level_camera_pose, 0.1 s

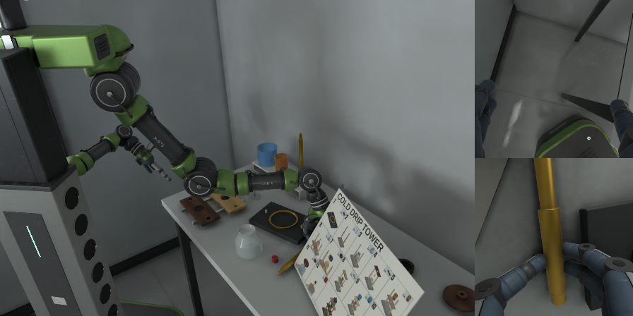R 176 951 1103, -14 98 13, -70 -20 68, 15, tips 0 -15 143, 12 16 146, -12 16 146. L -440 924 1584, 35 91 21, 65 -7 -76, 126, tips 0 75 145, 12 -74 147, -12 -74 147. Base. Camera 1690, -5 48 87, 100 10 0
R544738526486598513430480568015t500500500i500500500m500500500 L390731646535591521565493424126t500500500i500500500m500500500 B500500500

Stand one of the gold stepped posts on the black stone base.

R544735526486598513430480568000t500528485i500477489m500475488
